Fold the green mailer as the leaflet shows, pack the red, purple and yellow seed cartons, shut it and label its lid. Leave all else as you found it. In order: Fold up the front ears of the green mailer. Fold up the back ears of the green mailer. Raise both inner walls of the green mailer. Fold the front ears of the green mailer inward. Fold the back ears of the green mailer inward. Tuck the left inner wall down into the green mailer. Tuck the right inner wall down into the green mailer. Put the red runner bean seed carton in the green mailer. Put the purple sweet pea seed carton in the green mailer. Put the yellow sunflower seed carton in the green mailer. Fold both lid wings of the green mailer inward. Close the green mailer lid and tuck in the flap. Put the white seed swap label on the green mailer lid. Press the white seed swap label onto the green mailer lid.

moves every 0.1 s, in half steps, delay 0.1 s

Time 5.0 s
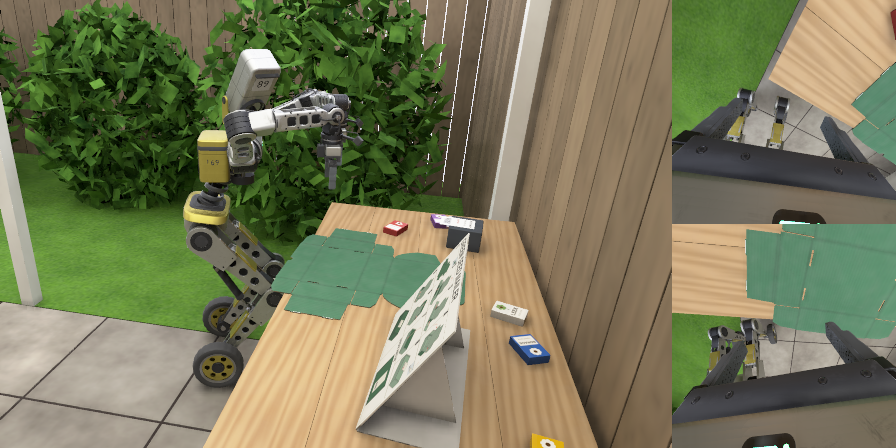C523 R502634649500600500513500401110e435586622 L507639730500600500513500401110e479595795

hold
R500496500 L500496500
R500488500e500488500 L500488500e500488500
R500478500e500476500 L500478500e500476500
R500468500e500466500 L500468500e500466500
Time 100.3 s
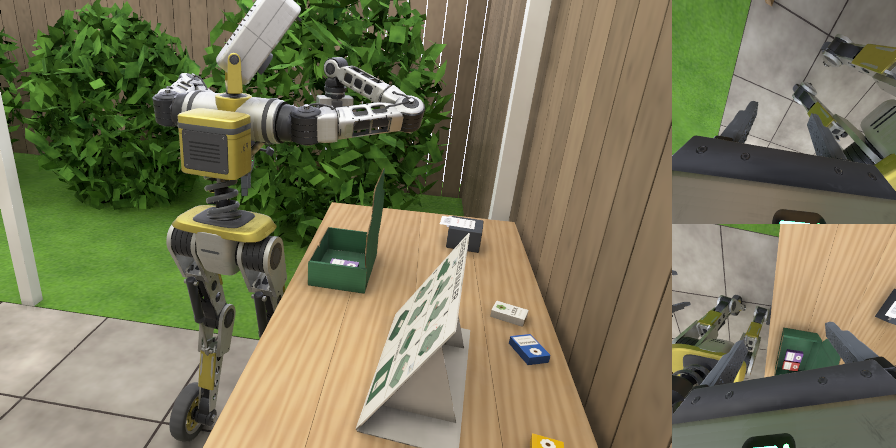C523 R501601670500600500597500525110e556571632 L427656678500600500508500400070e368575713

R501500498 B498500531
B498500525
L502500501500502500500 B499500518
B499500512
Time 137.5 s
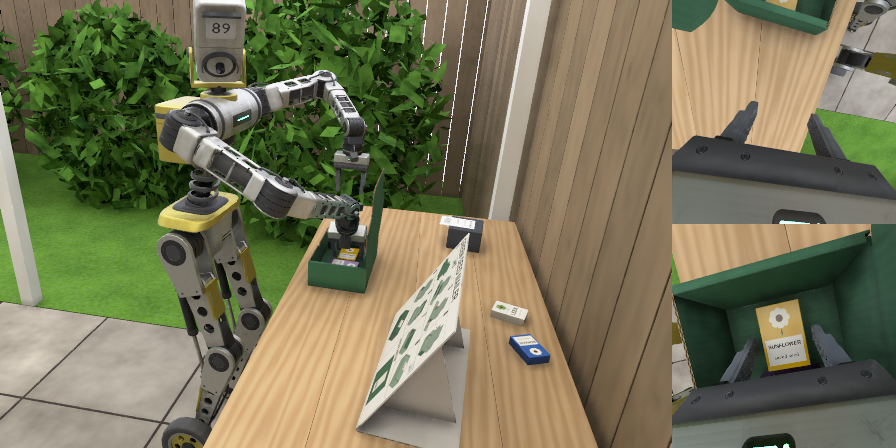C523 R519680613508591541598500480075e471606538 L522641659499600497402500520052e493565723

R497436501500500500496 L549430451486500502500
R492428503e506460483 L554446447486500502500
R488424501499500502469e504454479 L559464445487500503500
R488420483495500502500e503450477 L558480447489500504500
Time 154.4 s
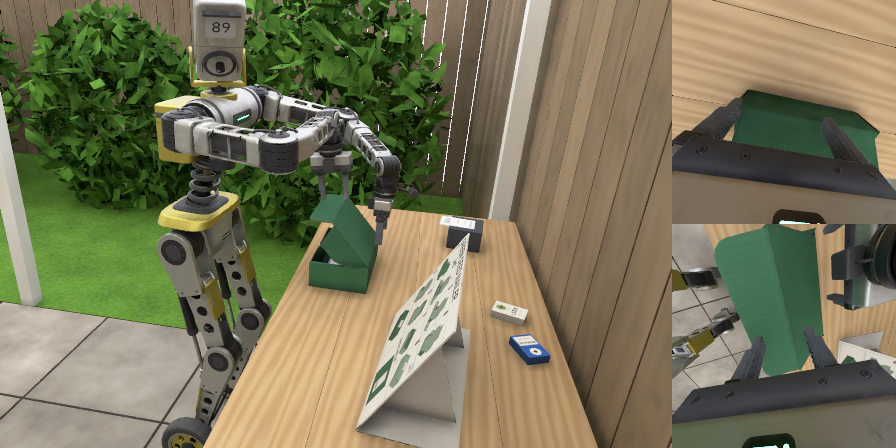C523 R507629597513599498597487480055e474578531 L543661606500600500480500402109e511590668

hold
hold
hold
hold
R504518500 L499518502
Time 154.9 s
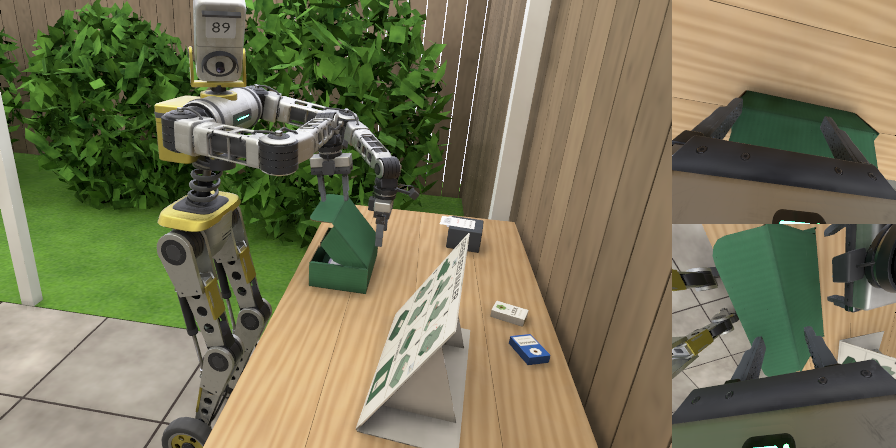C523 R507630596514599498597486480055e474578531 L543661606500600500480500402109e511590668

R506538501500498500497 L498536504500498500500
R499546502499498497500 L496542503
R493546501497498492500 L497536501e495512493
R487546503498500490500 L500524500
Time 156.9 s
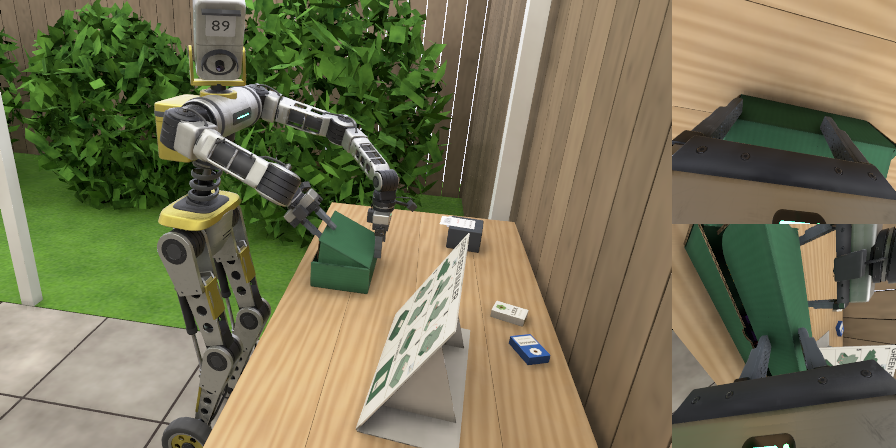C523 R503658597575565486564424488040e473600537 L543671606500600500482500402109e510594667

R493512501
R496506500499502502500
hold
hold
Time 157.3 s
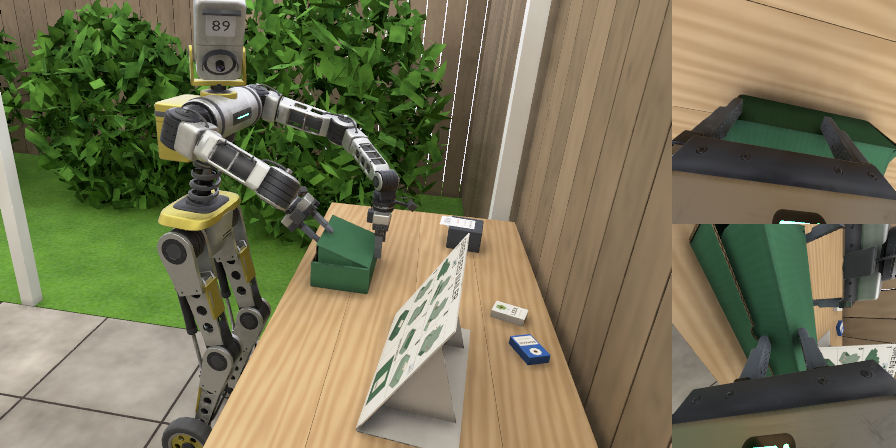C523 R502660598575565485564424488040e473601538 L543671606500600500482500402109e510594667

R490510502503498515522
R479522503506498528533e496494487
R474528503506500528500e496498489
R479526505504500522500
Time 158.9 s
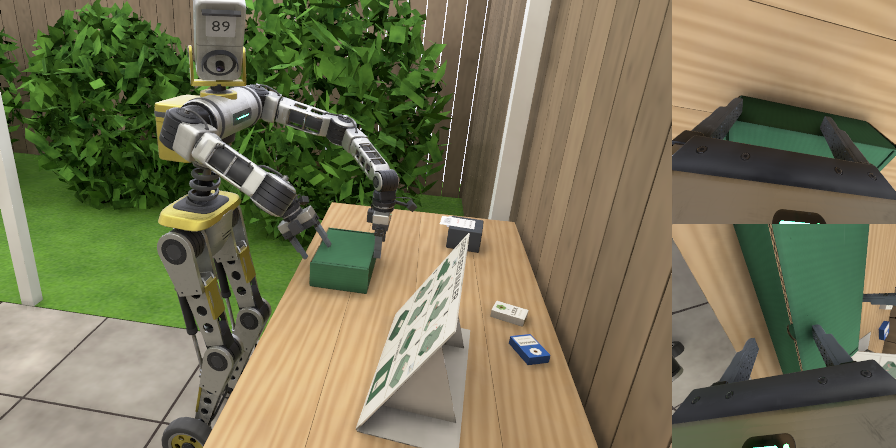C523 R496673599557582489580442485077e470605536 L543671606500600500481500402109e510595667

R500472500502502501500 L513472502499502497460
R502464501514518507500 L526476520497520487460
R504462500527536514500 L538488540496540473460
R518460496532548516500e490492479 L552492560496554464460
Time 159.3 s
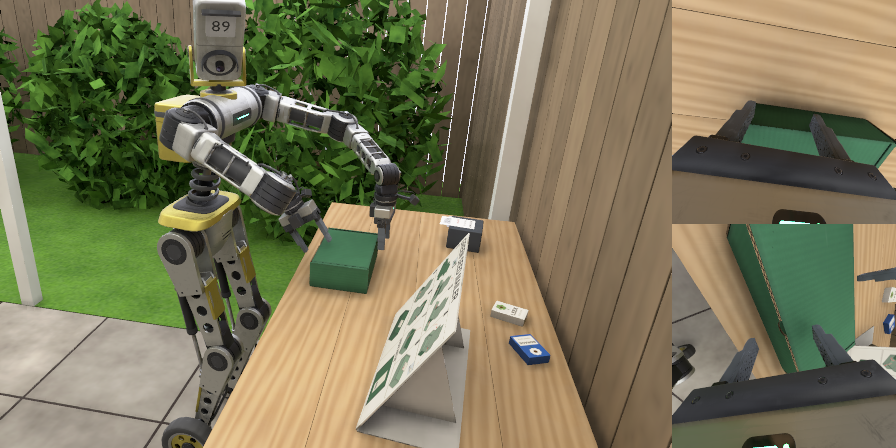C523 R496665599551586491580449468076e469604533 L548666611510599497466501406069e511592674

R530460493531554518500 L562488572500560460463
R540464491530560520500 L568486577506566454500e493474589
R544470489530562520460 L568488577511568447500
R548472489528564521460 L568484575517568444500
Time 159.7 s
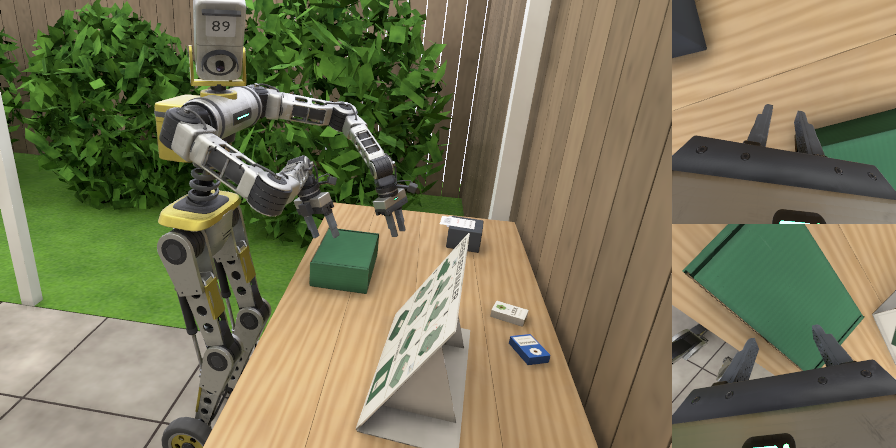C523 R504657597534594493561473426065e468603531 L563664627541590488429523433032e510587693

R550474490525566522470 L567482576525564443500
R549476491520564522500 L567482576529560443500
R548478489516562522500e515492523 L564484577532554442500
R547480490512560520500e518488527 L564484577535546444500
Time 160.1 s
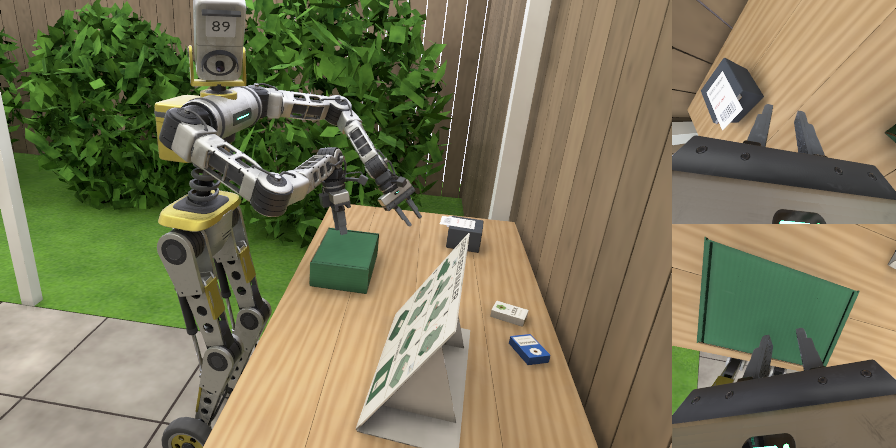C523 R515652594514599497520494402035e470603535 L577660644569570479428565478032e504586707

R543482490511556519500 L562482576536540447500
R536484491507546517500 L555484568530530455500
R532486494504536513500 L546484559524520465500
R527488496501520507500 L535488547514512480500
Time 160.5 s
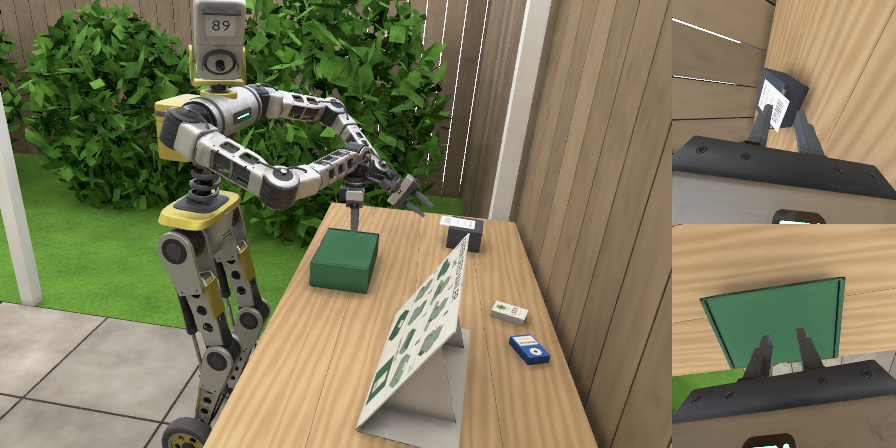C523 R523648593500600500485500401035e474601541 L589657659583549475452587511032e499591715

R521490495 L526494533
R511494496501500498500 L513496518
L504498506
hold
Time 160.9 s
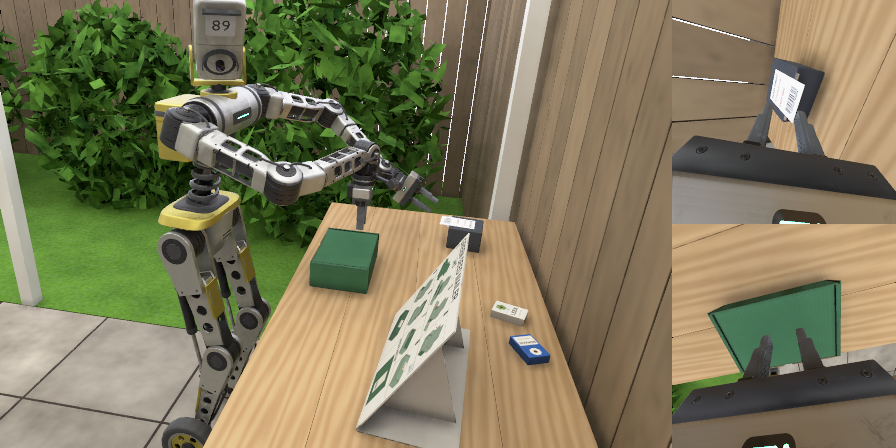C523 R526647592500600500482500402035e475600542 L592656664584547474455588514032e498591716

hold
L506516501496500487500
L511532501491502473500
L513540505490502470500
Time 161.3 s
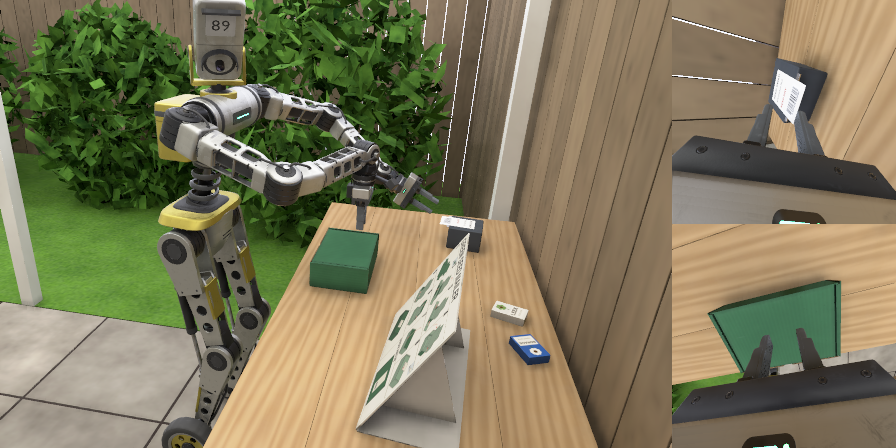C523 R526647592500600500482500402035e475600542 L594659664588538472464593511032e496600715

R502500501 L517534502492500471500
L520532497493498474500e489576461
L527526491494500481500e504552453
L533516488496502487496e516528447
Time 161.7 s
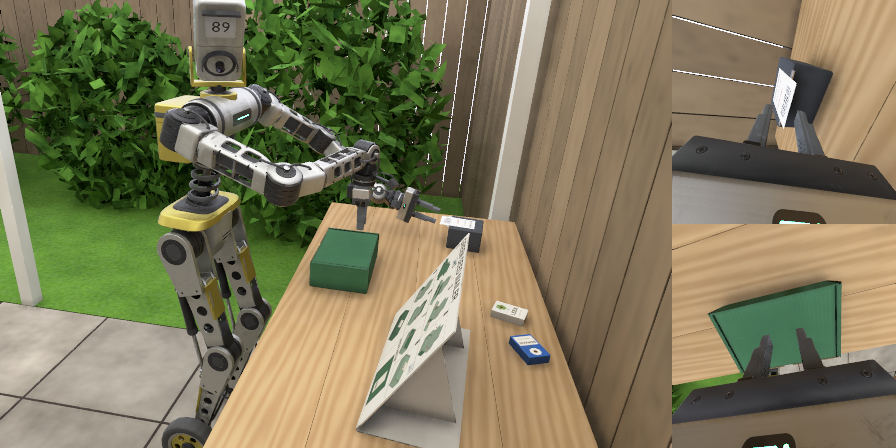C523 R526647592500600500482500402035e475601542 L599666663593520471481598506032e493616707

L530504489
L521502490
L511500496
hold
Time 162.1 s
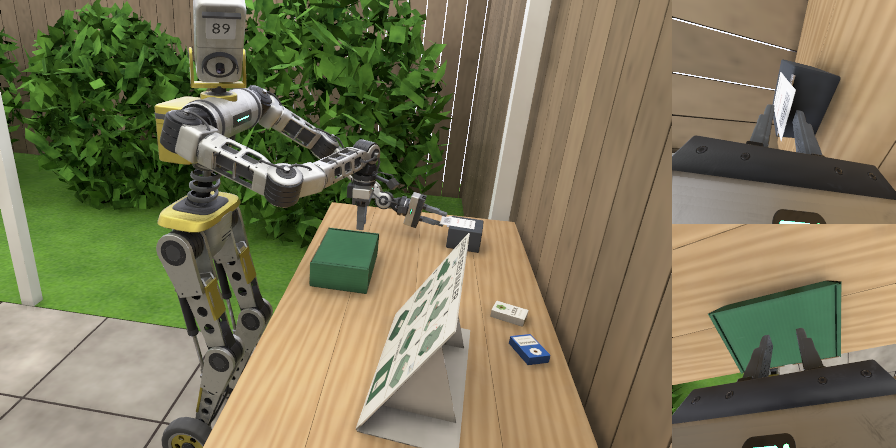C523 R526647592500600500482500402035e475601542 L603667661594517470484599505028e496617700

hold
L501500498500500500492
hold
L500500500
hold
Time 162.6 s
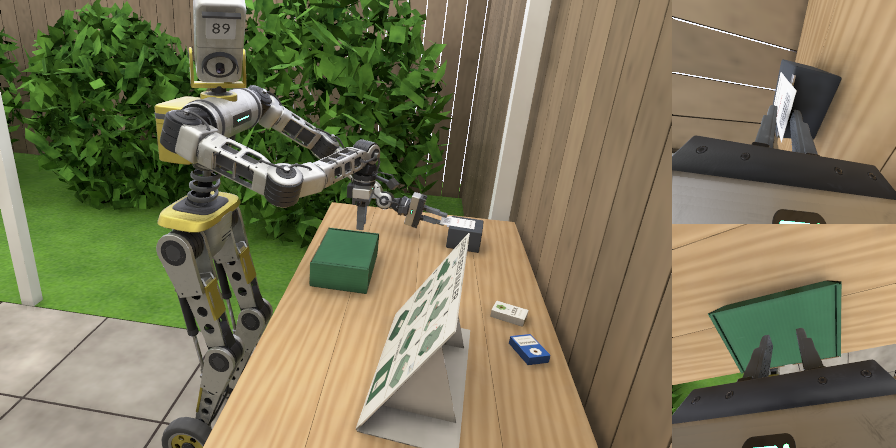C523 R526647592500600500482500402035e475601542 L604667661594517470484599505020e496617700

L500500500500500500494
hold
L500500500500500500486
hold
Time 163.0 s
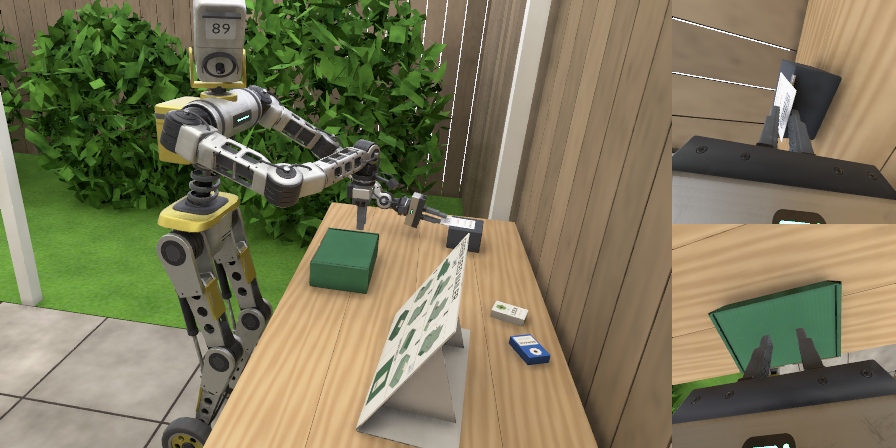C523 R526647592500600500482500402035e475601542 L604666661594516470484599505000e496617700

hold
hold
hold
L497498501
L495490502
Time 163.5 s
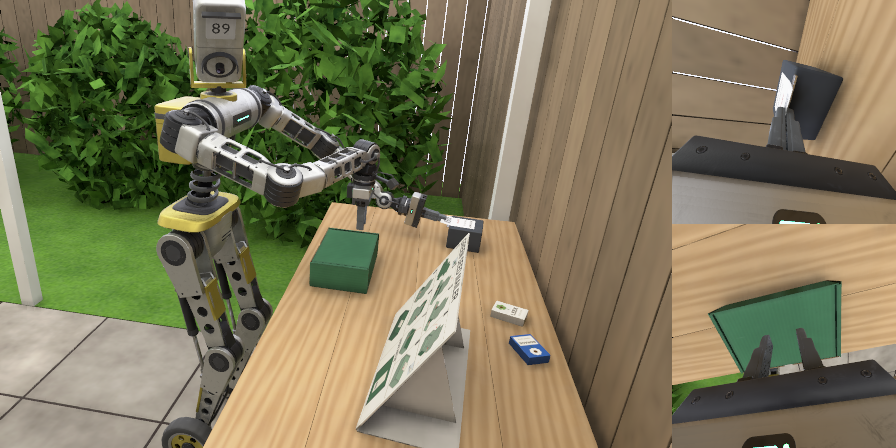C523 R526647592500600500482500402035e475601542 L604666661594516470484599505000e496617700

L487478504
L481466506
L481456506
L481452506
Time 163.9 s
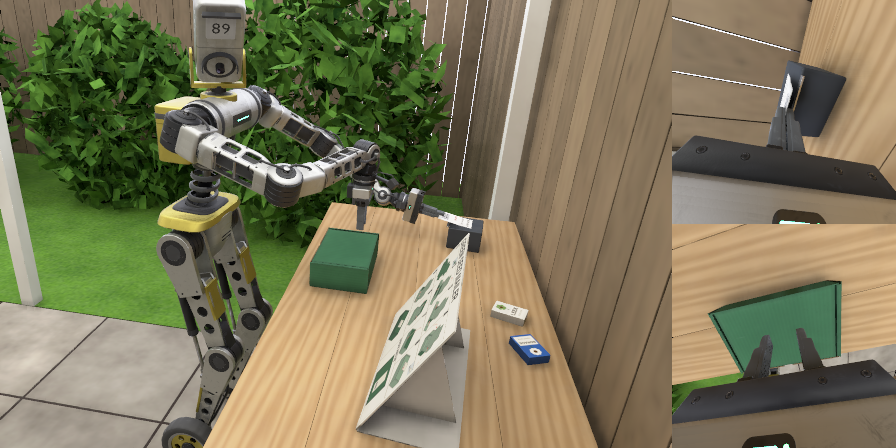C523 R526647592500600500482500402035e475601542 L601661662594517470484599505000e493615709

L481452506
L484458505500500500500
L490476502
hold
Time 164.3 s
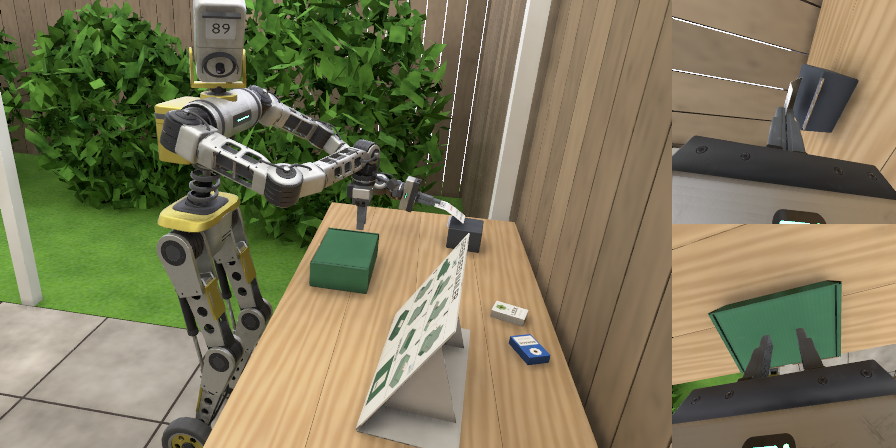C523 R526647592500600500482500402035e475601542 L597651664594517470484599505000e491610716

hold
L496498503
L467494512500498500500
L433490522
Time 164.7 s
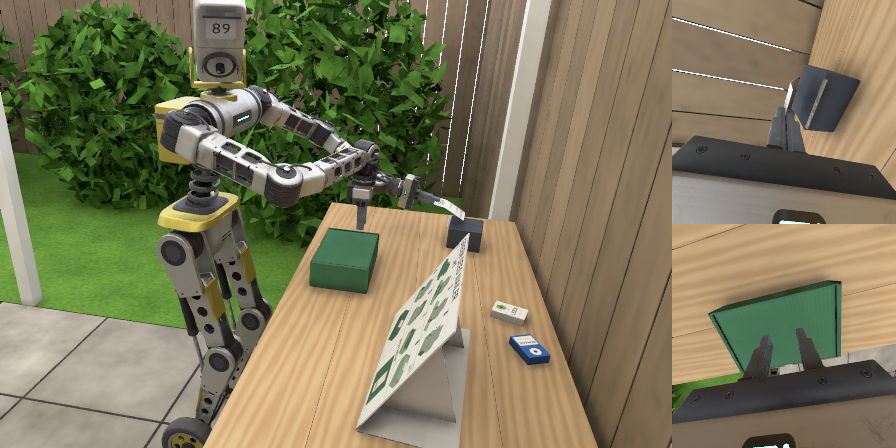C523 R526647592500600500482500402035e475601542 L595651664594517471484599505000e490609719

L406484522500498500500e457466563
L392482515500496500500
L389488489500496500500
L396494458500496500500
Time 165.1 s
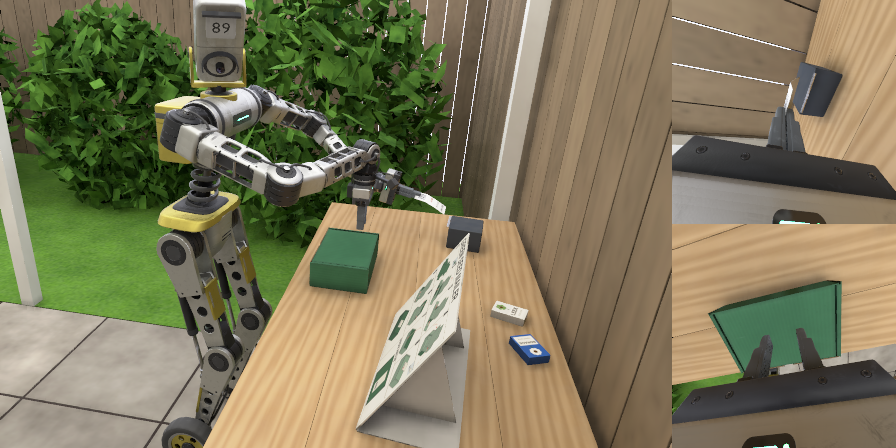C523 R526647592500600500482500402035e475600542 L574647668595518473483598505000e480603731

L409498431500496500500
L418502414500496500500
L422504406498496499500e522548457
L425506406498496499500e525552446
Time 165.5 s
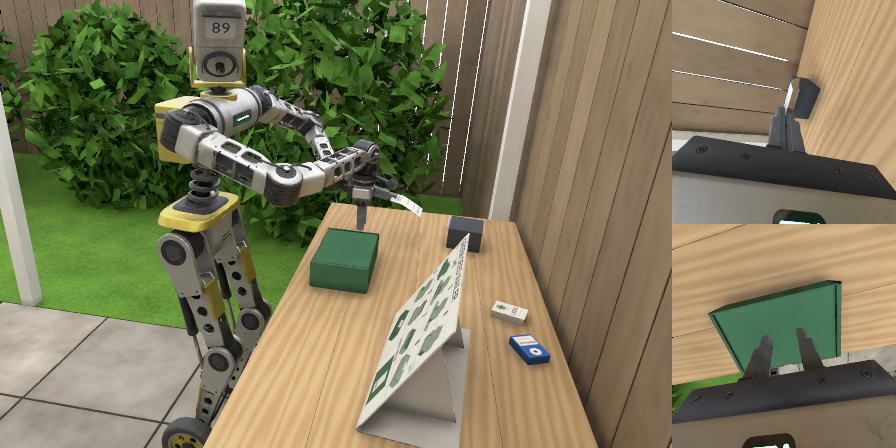C523 R526647592500600500482500402035e475601542 L554647652595518476483598504000e482609726

L426504407501496498500
L424506407501496498500
L424506407500496500500
L425504408500496500500e503564410
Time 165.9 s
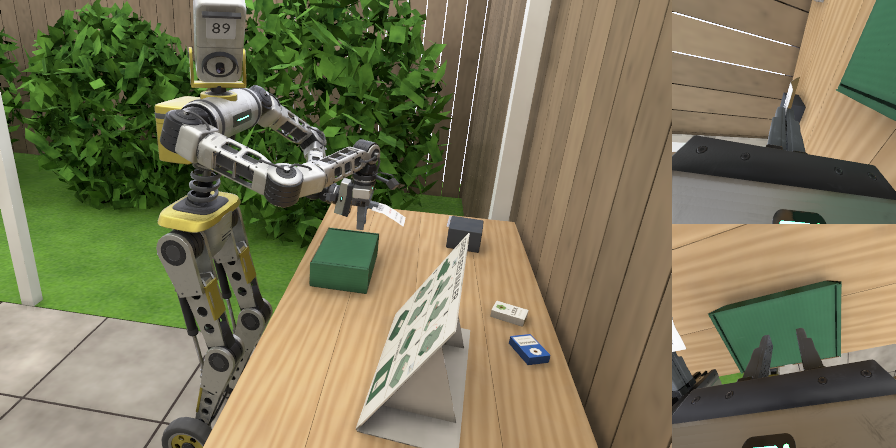C523 R526647592500600500482500402035e475601542 L538649632596517479483599504000e484624711

L425504408500496500500e500560403
L425506408e489556398
L424506407500498500500e480550398
L426504411e474542397
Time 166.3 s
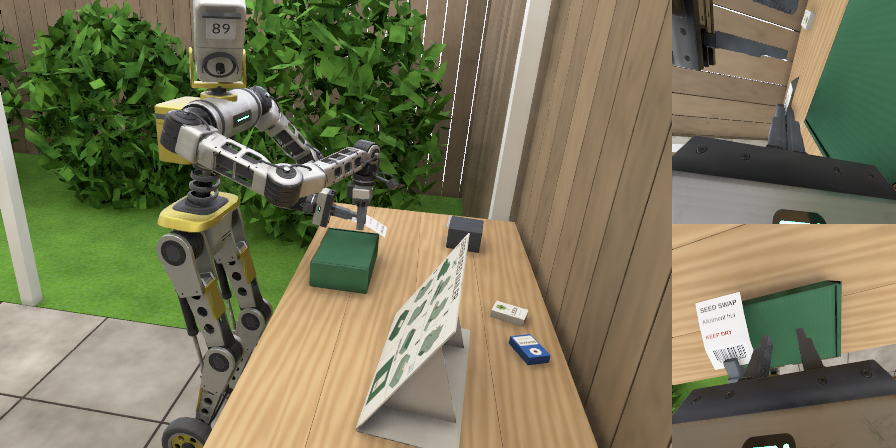C523 R526647592500600500482500402035e475600542 L521650611597517481483599504000e482636689

L435504420e472532409
L449506436e474522428
L473522464e481512461
R500504500 L497536487e490506488
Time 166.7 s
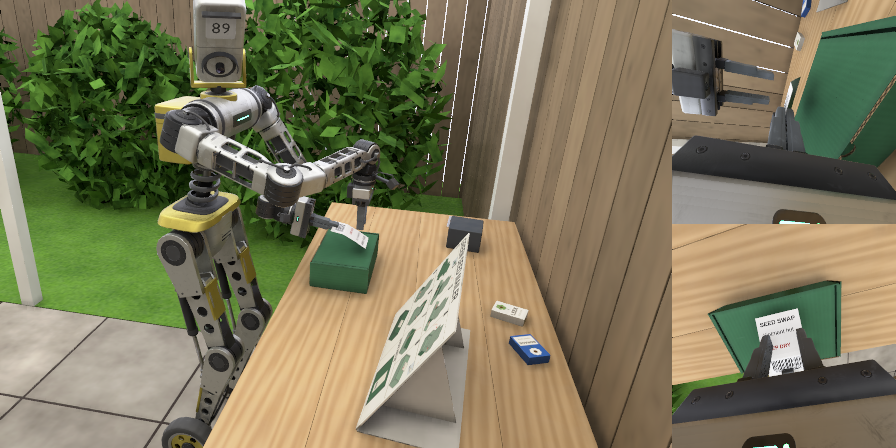C523 R526647592500600500482500402035e475601542 L508651595597517482483599503000e477641673

R498524499 L503538499
R497544496 L497534501
R497554496 L495528502
R499554497 L493524501
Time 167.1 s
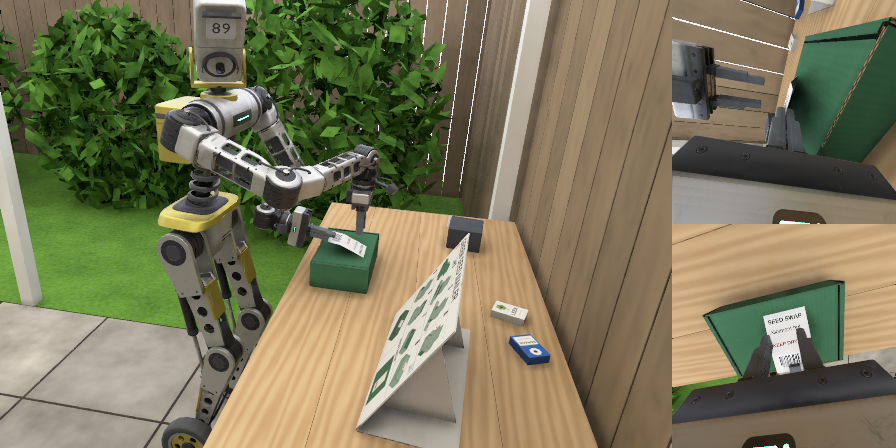C523 R526653592500600500482500402035e474604542 L508659595597517482483599504000e475642674

R500550500 L493522501
R499542502 L493516501
R500532500 L497508501
R500522500
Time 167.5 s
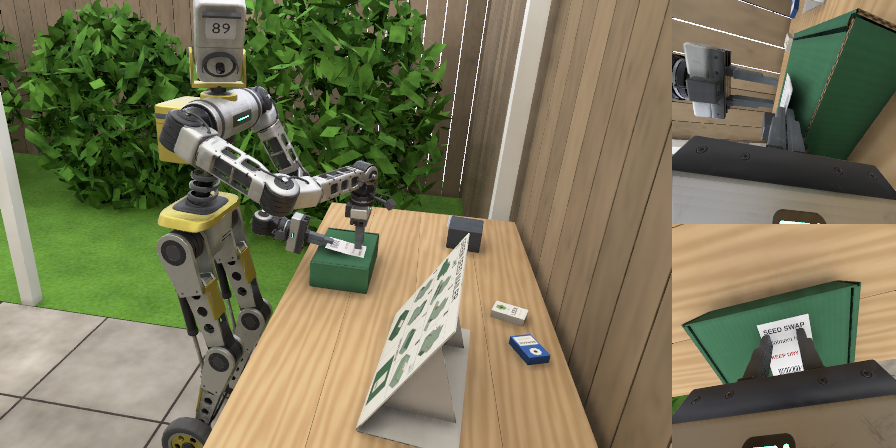C523 R526664592500600500482500402035e472608543 L506663595597517482483599503000e474643674

R500518500
R500514500
hold
R500506500
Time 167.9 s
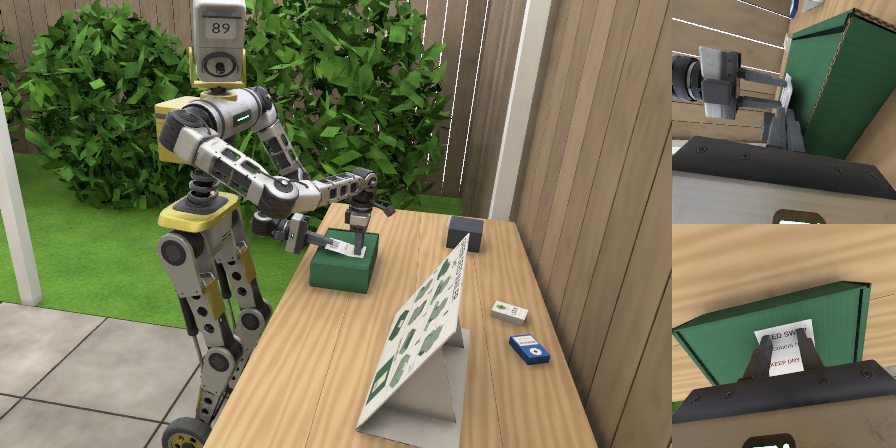C523 R526667592500600500482500402035e472609544 L507663595597517482483599503000e474643674

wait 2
L499500502500500500510
L499500502500500500509
L497498501
L495496502500502500500
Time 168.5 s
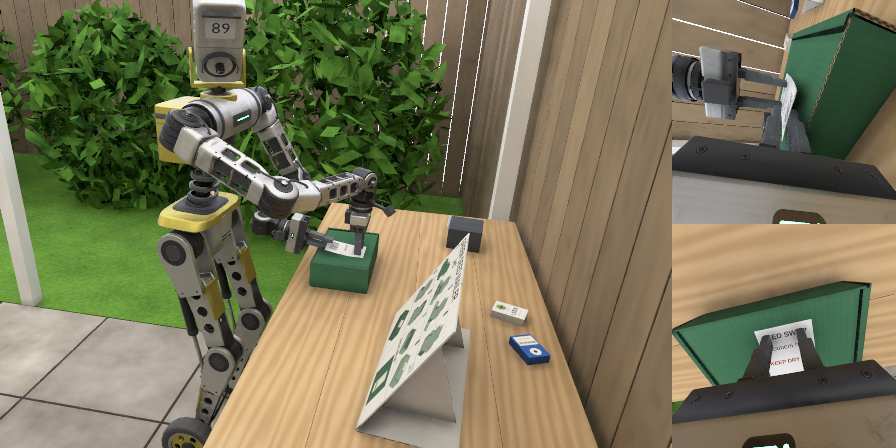C523 R526667592500600500482500402035e472609544 L506663595597517482483599503008e474643674

L486496506500506500500
L478496511499510502500
L476496517502512505500
R500504500 L478492525503512513500
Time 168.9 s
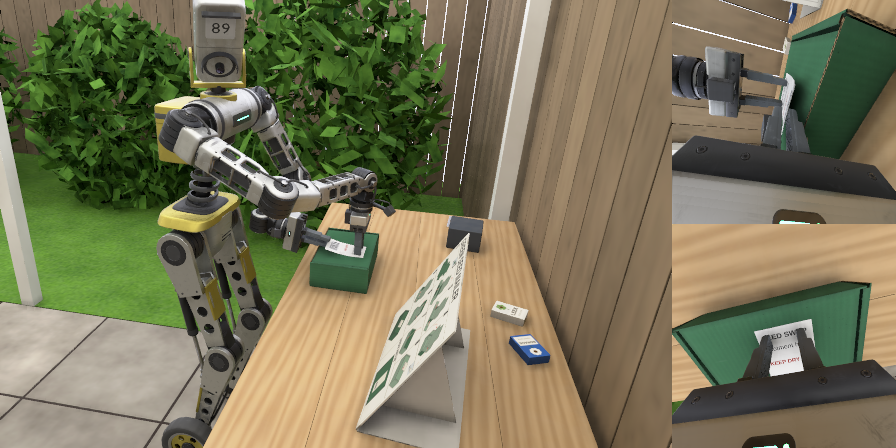C523 R526667592500600500482500402035e472609544 L503662597595518476482598504008e474643679

R500496500 L491472531500508531500e519484546
R499486502500496500500 L506456541498504548500e527476552
R492480503500474500500 L518462565499502560500e526466576
R480482503500452500500 L524480590498500566540e520454602
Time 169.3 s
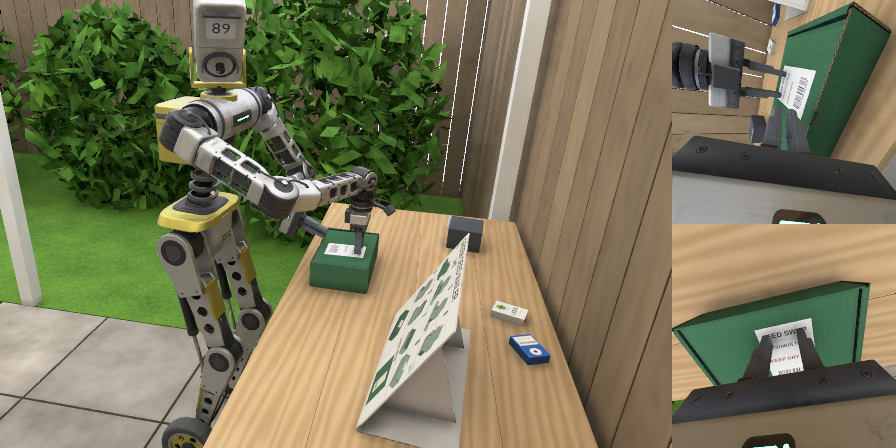C523 R526665592500600500486500401035e472608543 L502656605585544471456590506008e479638692

R475492505500444500500 L522490594498498566540e502454606
R473504504500444500500 L517498590499498564540e480464593
R476512503500452500500 L516500589499498564540e474466583
R487516503500474500500 L516498589500496563540e489450575
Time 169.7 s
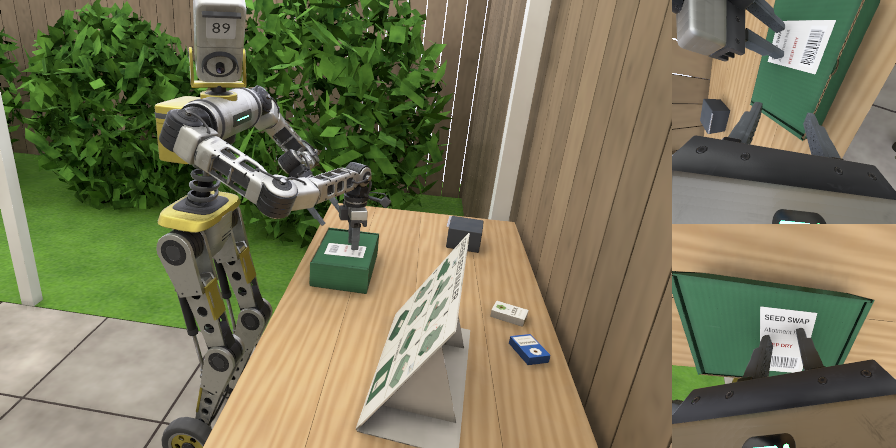C523 R520664593500600500527500404035e471608539 L507654626554579471419558504074e476629713

R495518502 L516496587501496559500e501436568
R499516502 L517494590503496560500e503434560
R500512500 L516490593503496560500
R500502500 L515488581502496546500
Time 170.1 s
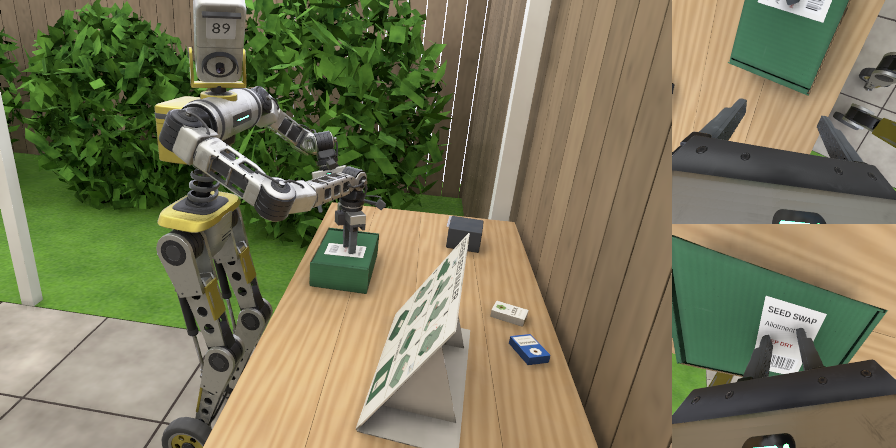C523 R519667593500600500534500406035e470609540 L510652646515595474401516502099e476615727

R500490500 L516490562500498522500
R487482503 L511496537501500507500
R466480505 L503498515
R453492508
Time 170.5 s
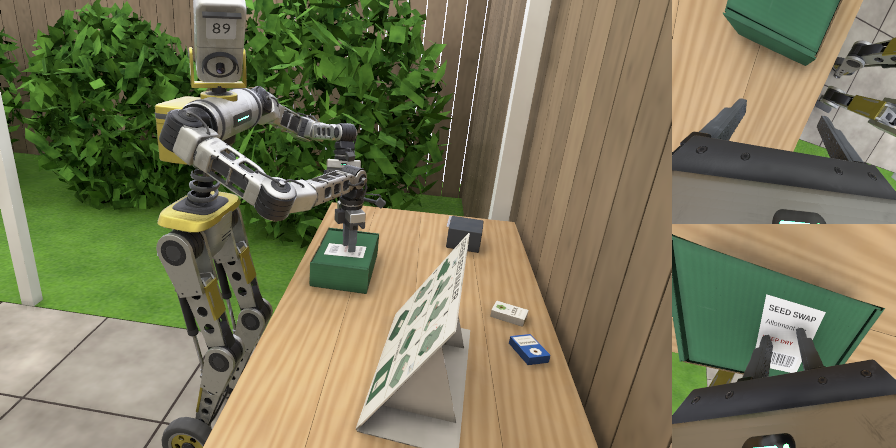C523 R517664594500600500533500406035e470609538 L513651658500597474400500501099e475609732

R452504507e488504483
R465514507
R482520504
R493520501499500502500
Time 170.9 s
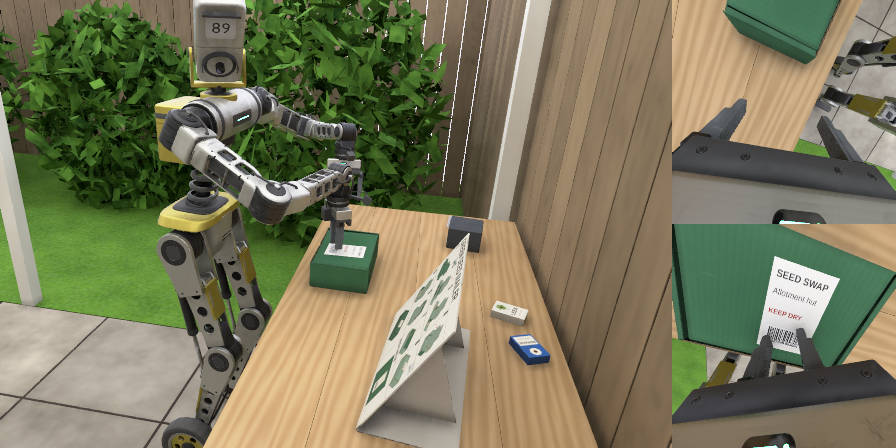C523 R508666595501600500533500406035e467610535 L513650658500597474400500501099e475609732

R500512500
R502508501
hold
hold
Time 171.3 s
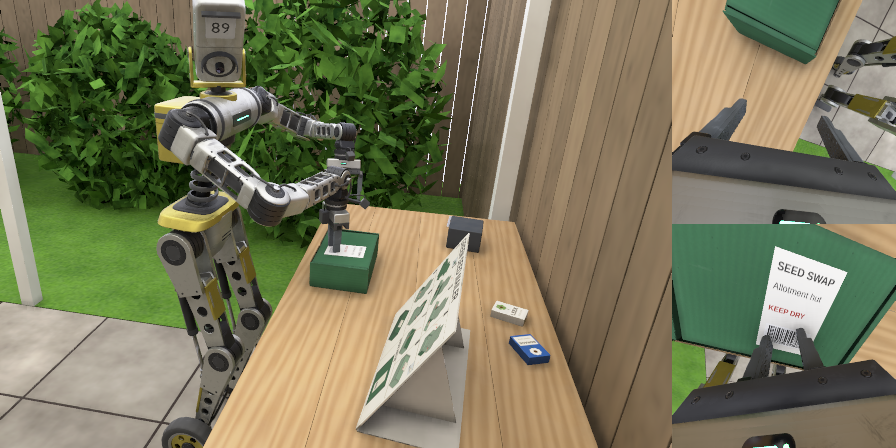C523 R508667595500600499533499406035e467611536 L513651658500597474400500501099e475609732

hold
R502504501
R500490500
R498472495503496499540
R490468466506482496540
R480474434511462496540
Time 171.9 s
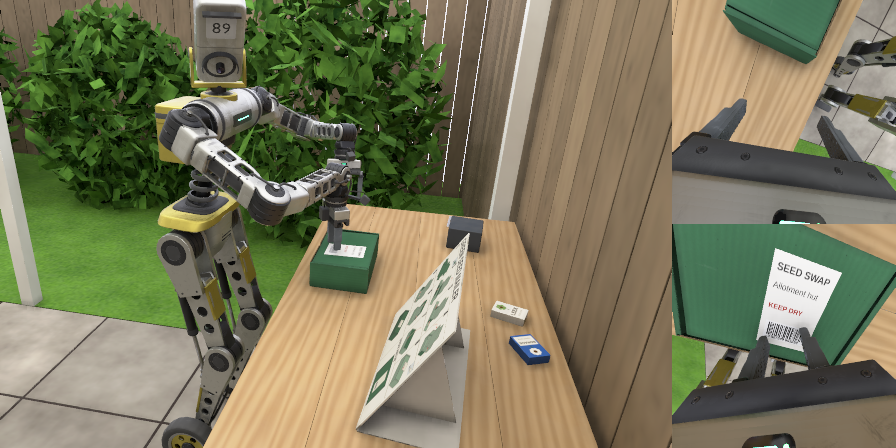C523 R507663592501600502539501408073e466609531 L513651658500597474400500501099e475609732

R470476404513448493527
R467472389514442489500
R464472385515440488500
R466472386513440487500
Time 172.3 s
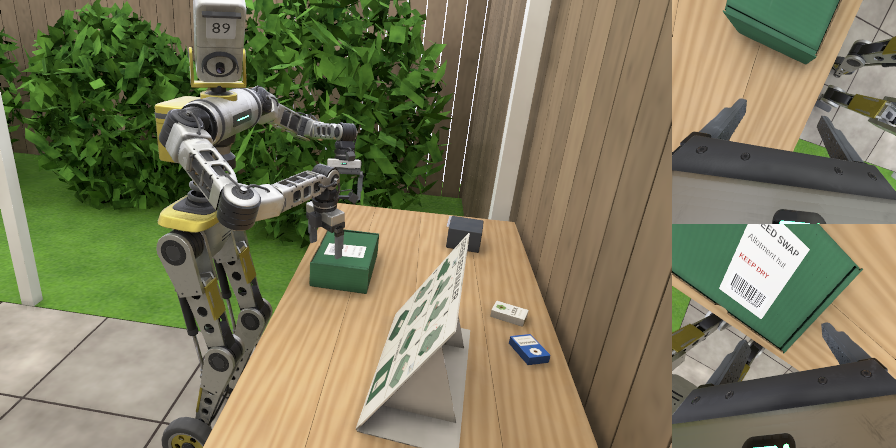C523 R500657569506599514573505432100e447603509 L513651658500597474400500501099e475609732

R466474391512442486500
R468476399510450485500
R475480420505468489500
R482486442502484496500
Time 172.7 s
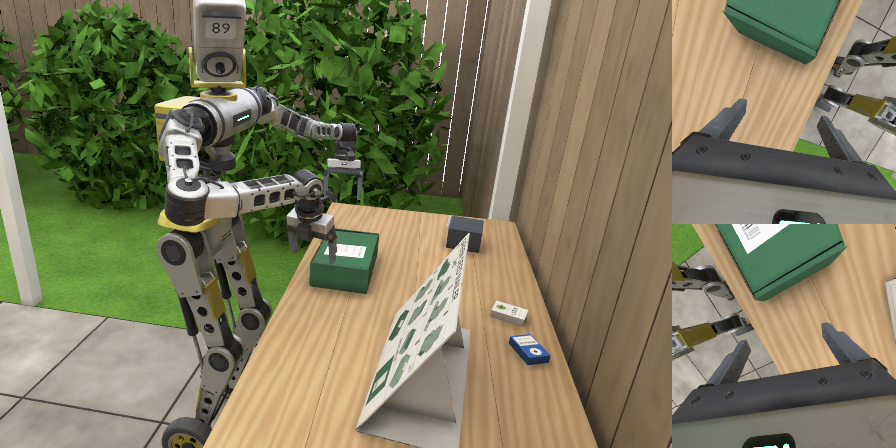C523 R493651548509597524592500462100e426595497 L513650658500597474400500501099e475609732

R491494469500494500500
R496498489500498500500
hold
hold
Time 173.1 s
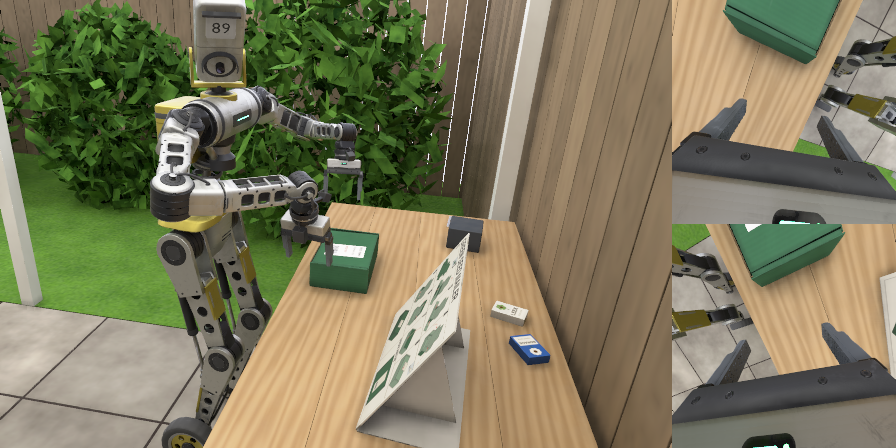C523 R492651544509597525594500465100e423594496 L513651658500597474400500501099e475609732

hold
hold
hold
hold
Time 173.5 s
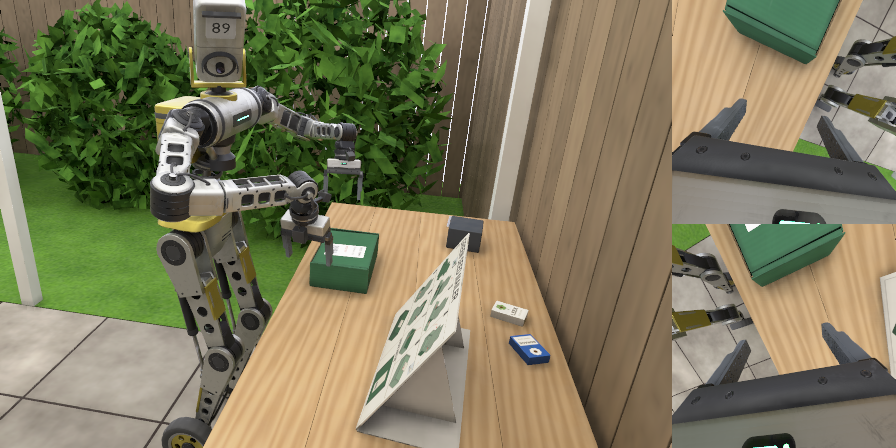C523 R492651544509597524594500465100e423594496 L513651658500597474400500501099e475609732

hold
hold
